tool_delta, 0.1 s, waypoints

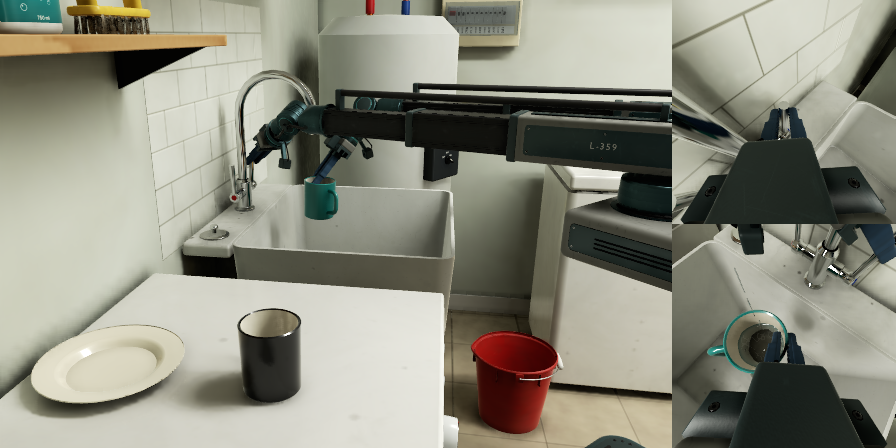R -61 367 1463, -60 76 -23, -37 -1 93, 9. L -227 318 1526, -52 56 64, 79 4 61, 14. Camera 1297, 0 31 95, 100 1 0

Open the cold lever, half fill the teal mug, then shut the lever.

R499500500500499500491 L504496505501501492486
